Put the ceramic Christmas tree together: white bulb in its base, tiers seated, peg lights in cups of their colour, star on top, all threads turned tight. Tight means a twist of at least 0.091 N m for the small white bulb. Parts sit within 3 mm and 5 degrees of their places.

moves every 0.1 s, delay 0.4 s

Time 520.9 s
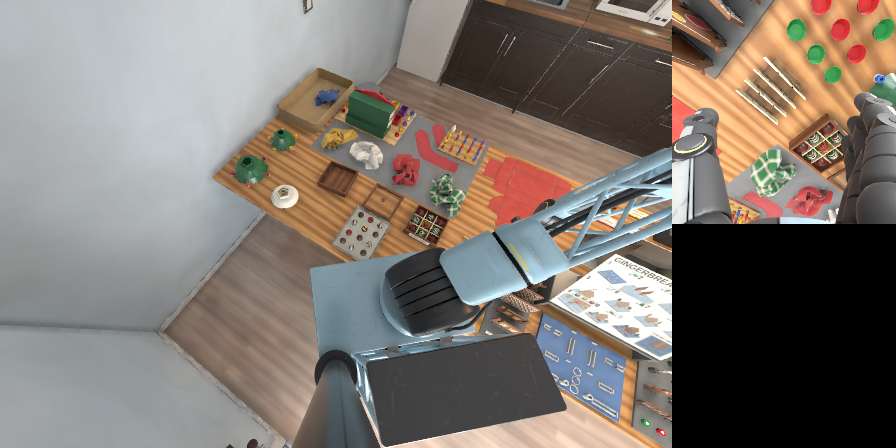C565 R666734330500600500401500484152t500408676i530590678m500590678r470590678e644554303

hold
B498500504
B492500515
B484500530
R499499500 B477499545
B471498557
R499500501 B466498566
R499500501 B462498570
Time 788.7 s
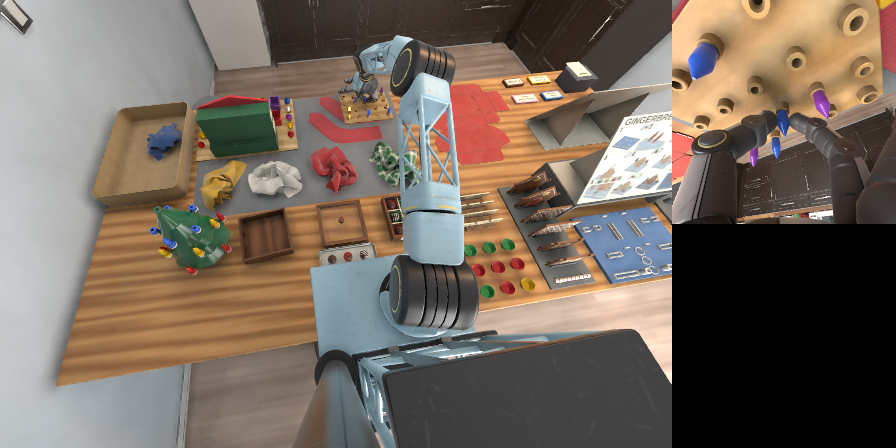C565 R535706517509591541412488546012t500480676i530624657m500516678r470620661e550592387

R485459488500501500500i500492505r500492505
R473457479500502500500i500492505r500492505
R463459470499504500500i500492505r500493504
R456463464499505500500i500492505r500493504
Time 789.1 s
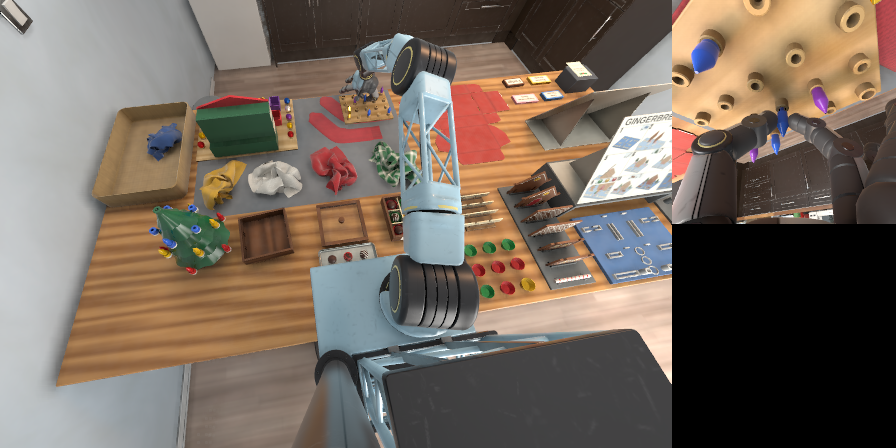C565 R535701517509591541412488546010t500481675i530615664m500514677r470613666e550587385

R453467462499505500500i500492505r500494503
R452470461499506500500i500491504r500494503e471460477
R452472460499506500500e471465477
R451474459499506500500i500495502r500496502e470468476
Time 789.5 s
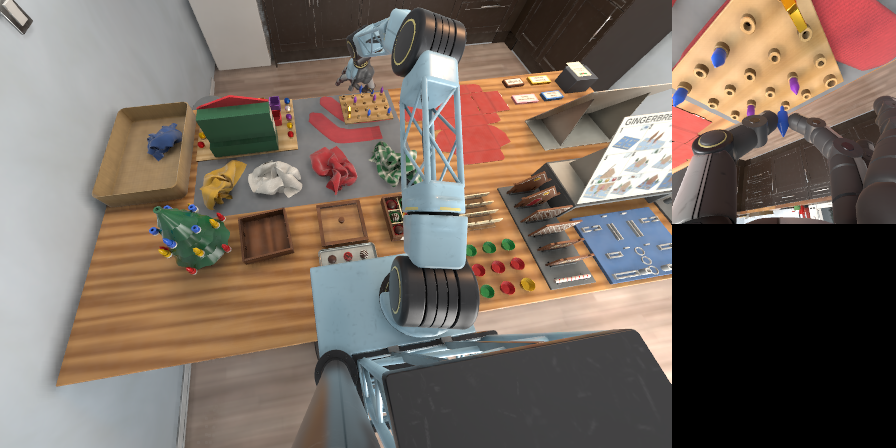C565 R523684508511591541414487550010t500481675i530606671m500514677r470605672e542567378

R451475459499506499500e469470475
R451475458499506499500
R451476458499506500500
R451477457499506500500
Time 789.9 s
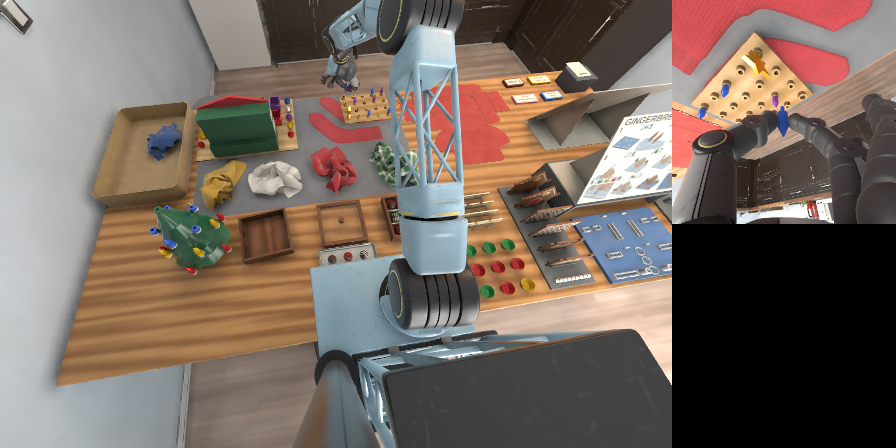C565 R504672492513591540418487556010t500481675i530596675m500514677r470598675e530552368

R452477457499506500500
R452478457499507500500
R452478456499507500500
R452479456499507500500
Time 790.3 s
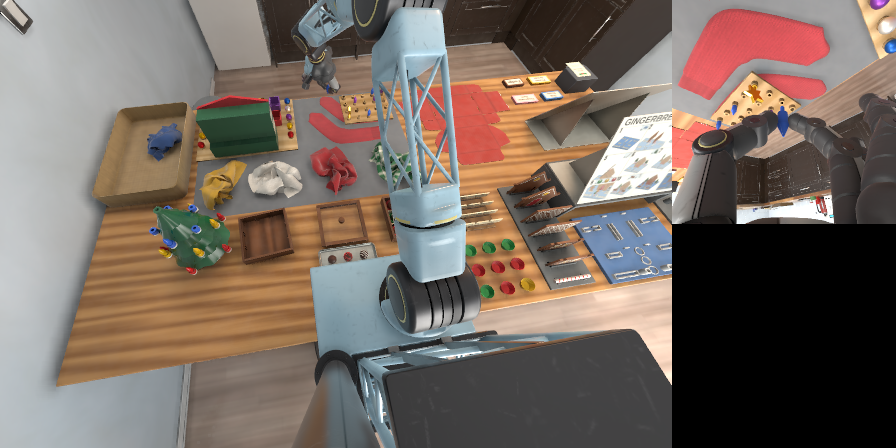C565 R482661472517591539424487563010t500481675i530595676m500514677r470596676e518541358

R453480455499506499500
R453479455499506499500
R453480454499507500500e480492479
R454480454500507500500e482493479
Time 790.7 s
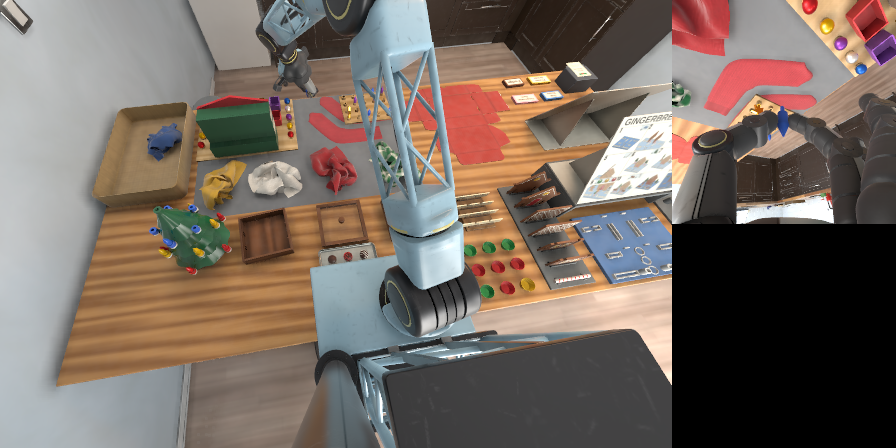C565 R465654457520591537429487569010t500481675i530595676m500514677r470596676e508534347

R455481454500506500500
R454482453499506500500
R454482452499507500500
R456483452499507500500
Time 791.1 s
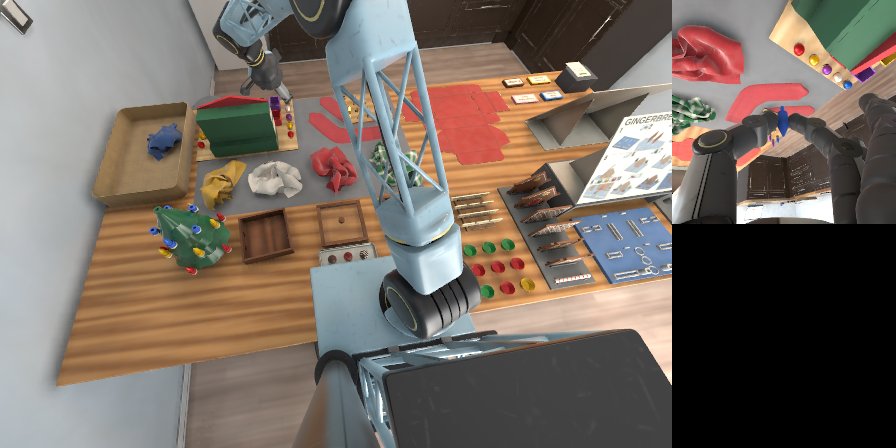C565 R447645438524591535436487576010t500481675i530595676m500514677r470596676e499529337

R456483451499506500500
R457483450499506499500
R457484449500506499500
R458486449500506500500
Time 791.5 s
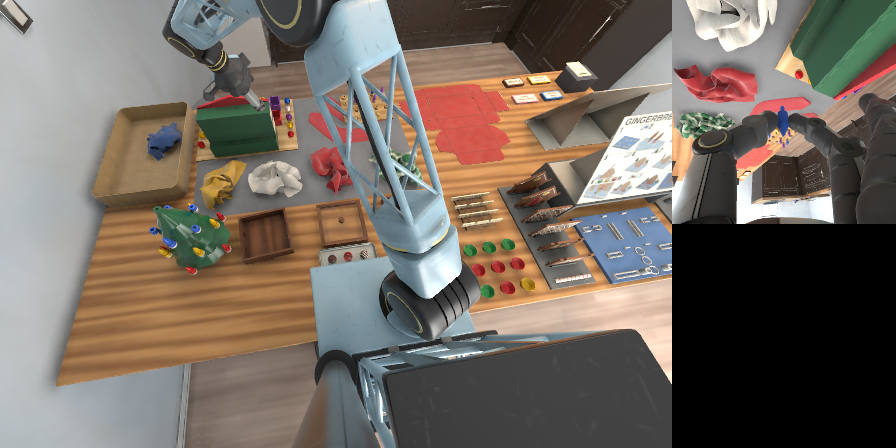C565 R428637419527591533443487581010t500481675i530595676m500514677r470596676e491527328

R459486448500505500500
R460487448499505500500
R459488447499505500500
R460490446499505500500
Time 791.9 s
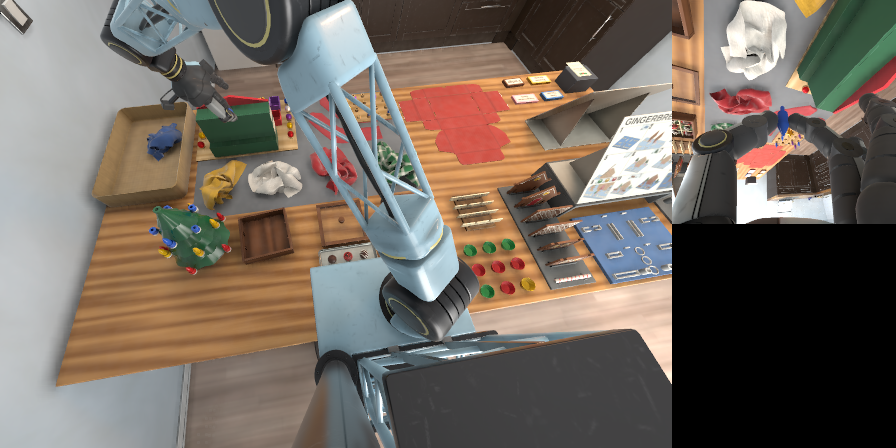C565 R411631399530591530450488586010t500481675i530595676m500514677r470596676e482528320

R462492445500505500500
R463494444500505500500e476511485
R463496444500504499500
R464500444499503500500
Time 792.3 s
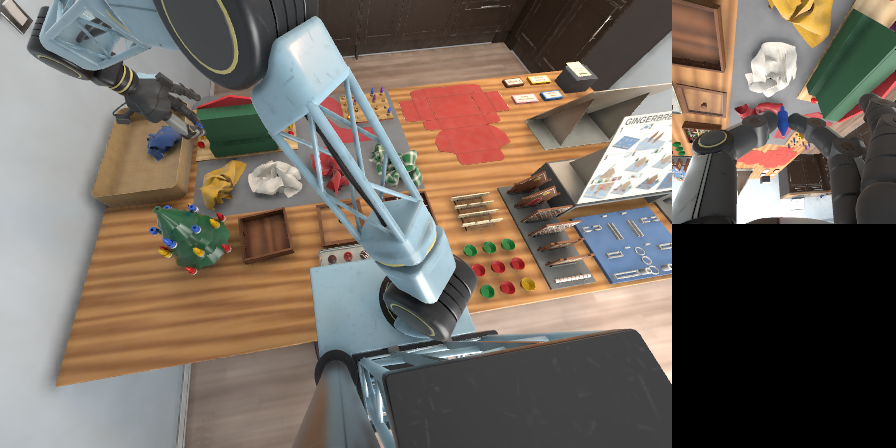C565 R395626377532591528457488589010t500481675i530595676m500514677r470596676e473530313

R465505442499502500500
R467510442
R469518443
R473529447
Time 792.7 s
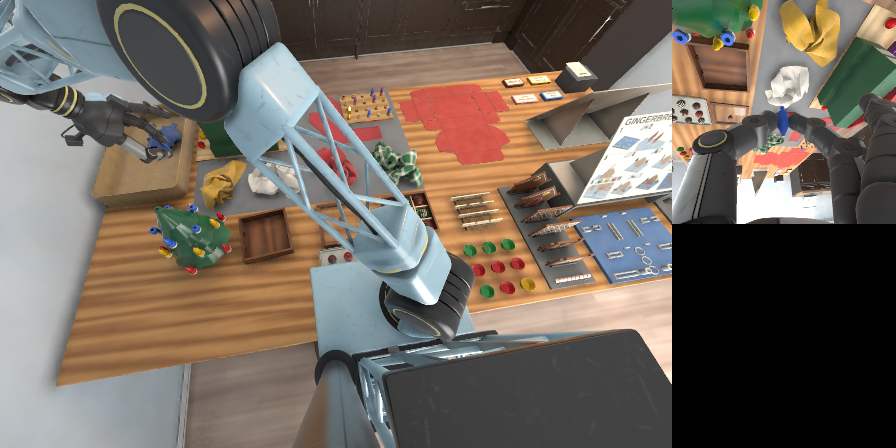C565 R377624352534591526463488592010t500481675i530595676m500514677r470596676e463535305

R478540454
R485547465
R491549478
R496543489
